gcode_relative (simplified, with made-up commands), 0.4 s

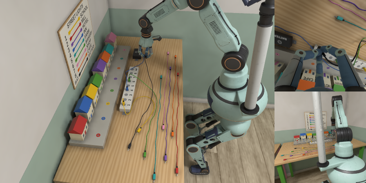R 460 -186 902, 1 -3 -100, 17 99 -3, 0, tips 0 -3 141, 11 3 144, -10 2 144. Base. Camera 329 1078 1790, 11 -71 -69, -99 -13 -2

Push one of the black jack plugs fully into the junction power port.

G91 G1 X59.6 Y1.8 Z-2.7 A21.8 B-3.6 C-0.6 S31.4
M100 (thumb) 0.0 -1.1 1.5
M100 (index) -1.0 0.3 -1.0
M100 (middle) 0.1 0.3 -1.0
